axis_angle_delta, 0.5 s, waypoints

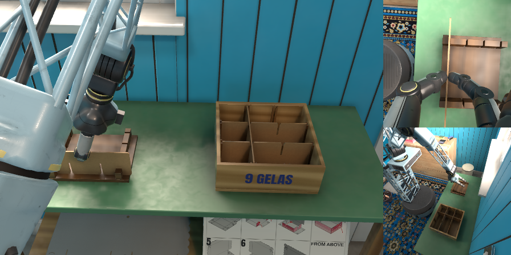R 660 50 93, 1 35 -94, 100 -4 0, 0, tips 0 -11 175, 30 126 156, 0 10 176, -30 126 156. Camera -69 -206 773, 77 -1 -64, -1 -100 0

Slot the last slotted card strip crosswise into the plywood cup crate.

position: 0.0 0.0 4.3; thumb: 0.0 1.3 -0.7; index: 0.0 0.0 0.0; middle: 0.0 -1.5 -0.7; ring: 0.0 0.2 -0.2
